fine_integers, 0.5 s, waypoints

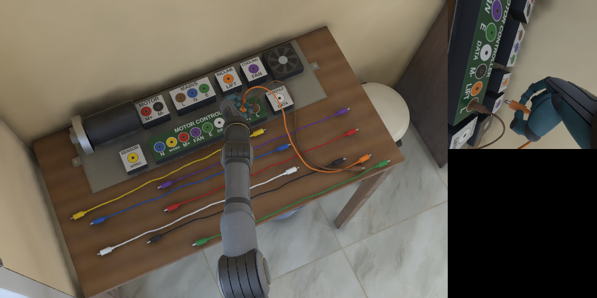R 701 -228 120, 35 -78 -52, 92 39 3, 2, tips 15 28 90, 17 48 91, 5 38 53. Base. Camera 153 65 1424, 32 -14 -94, -41 -91 -1
70085,-22833,11970,12189,18133,-6514,179,1482,2833,8991,1748,4758,9115,540,3787,5296,0,0,0

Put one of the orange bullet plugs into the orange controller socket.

70892,-22662,7610,11519,17546,-6970,0,1725,3330,8790,1660,4261,8818,543,3767,5321,11,-9,1
